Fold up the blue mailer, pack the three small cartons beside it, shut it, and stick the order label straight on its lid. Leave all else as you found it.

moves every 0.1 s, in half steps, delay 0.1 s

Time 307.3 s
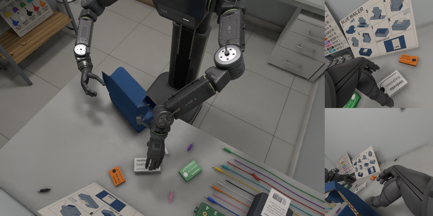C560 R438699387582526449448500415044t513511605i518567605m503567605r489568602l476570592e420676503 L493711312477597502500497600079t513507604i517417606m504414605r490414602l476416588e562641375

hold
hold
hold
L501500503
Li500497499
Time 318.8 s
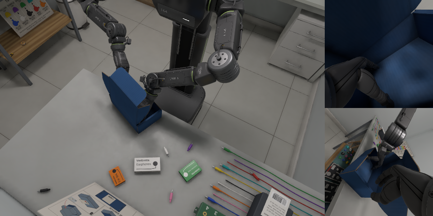C560 R461708407463586465559493420023t513521604i518557605m504557605r489558602l477559592e417669499 L485730373500600500562500579081t512510603i517415605m503410606r489410602l477412586e562646376

R501594466
R477582468498498511500
R468572472
R474550481
R484528488
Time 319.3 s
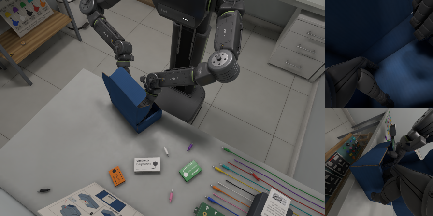C560 R459725400456582463562498421023t513521604i518557605m504557605r489558602l477559592e421676494 L485730373500600500562500579081t512510603i517415605m503410606r489410602l477412586e562646376

hold
Rt500502500i500497500m500497500r500497500l500497500
Rt500504500i500495500m500495500r500495500l500495500
Ri500495500m500495500r500495500l500495500
Rt500504500i500495500m500495500r500495500l500495500
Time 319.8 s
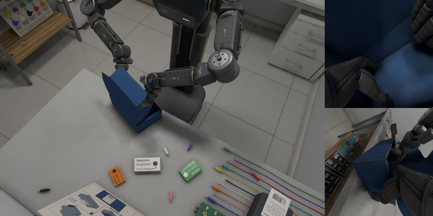C560 R458726399456582463562498421016t513524604i518553605m504553605r489554602l477555592e421676494 L485730373500600500562500579081t512510603i517415605m503410606r489410602l477412586e562646376

Rt500503500i500495500m500495500r500495500l500495500
Rt500503500i500495500m500495500r500495500l500495500
Rt500503500i500495500m500494500r500495500l500495500
Rt500504500i500494500m500494500r500495500l500495500
Rt500499500i500494500m500500499r500494500l500495500
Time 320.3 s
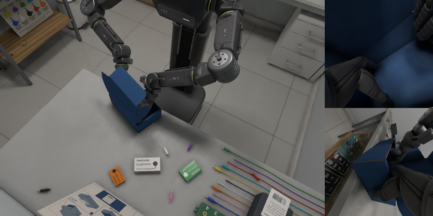C560 R458726399456582463562498421007t513527605i518547606m504547606r489547603l477548592e421676494 L485730373500600500562500579081t512510603i517415605m503410606r489410602l477412586e562646376

Rt500508497i500496498m500498498r500498499l500495500
Rt502521492i499492495m500496497r501497499
Rt504533484i499487492m500492496r501496498l501498499
Rt504533483i499485492m500492496l502497499
R498498499500496500500
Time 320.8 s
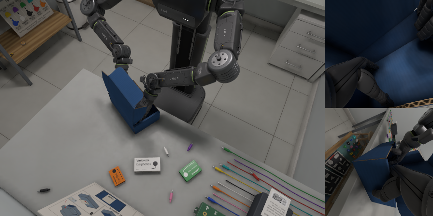C560 R458726400455582463562498421004t513529604i519545605m503545604r490545602l476545592e421676494 L485730373500600500562500579081t512510603i517415605m503410606r489410602l477412586e562646376

R494498494500492500500m501492496 Lt501501500
R488498489500486500500t504531484i500484492
R483498486500482500500
R479498484500480500500 Lt500502499
R479498481498478499500
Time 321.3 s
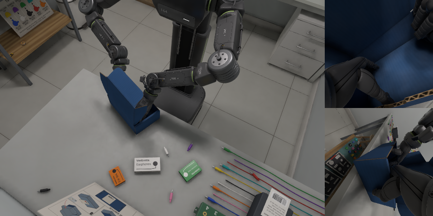C560 R456726397459582460569499428004t513529604i516545605m503545604r490545602l476544592e419672493 L484730373500600500562500579081t514509604i517415605m503410606r489410602l477412586e562646376

R479498481498476499500 L502500501t498503499
R480498479499476497500
R480498479499478497500
R480496479498480499500 Lt498503499
R483498481500482500500
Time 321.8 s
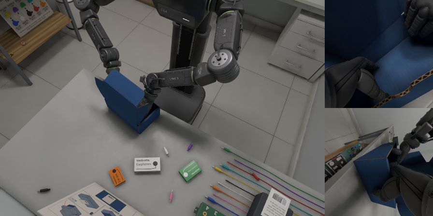C560 R452726393467582453580498440004t513529604i516545605m503545604r490545602l476544592e416665489 L484730373500600500561500579081t513510603i517415605m503410606r489410602l477412586e562646376

R486496485500484500500t502523490i501488495m501494497l501498499 Lt498503499
R490498490t500509497i500496498m500498499r500499500l500499500
Rt500499500i499500500m500501500r500501500l500501500
Rt500499500i498501500r500502500l500502500
R502498501t500499500i499502500m500502500r500502500
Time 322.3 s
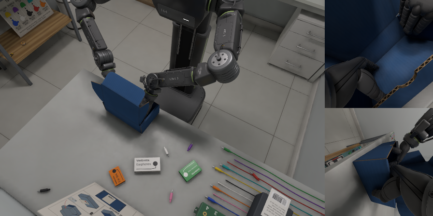C560 R450726391470582451584499446008t513526604i516546605m503546605r489546603l476545592e415660486 L485730373500600500562500579081t512512603i517415605m503410606r489410602l477412586e562646376

Rt500499500i500503500m500503500r500503500l500502500 Lt501500500
Rt500496500i500506500m500506500r500506500l500506500 Lt501499501
Ri501506500m500506500r500507500l500508500
Rt500498500r500506500
Rt500501500i502503500l500505499
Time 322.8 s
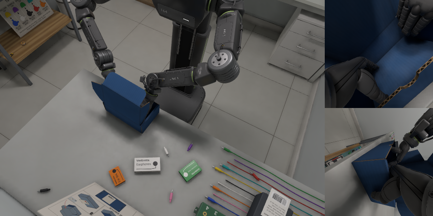C560 R450726391470582451584498446018t513523604i516553605m503553605r489554603l476553592e415660486 L485730373500600500562500579081t513511603i517415605m503410606r489410602l477412586e562646376

Rt500499500i501504500m500504500r500504500l501506499
Rt500498500i501504500m500504500r500504500l501506500
hold
Rl500502500
hold
hold
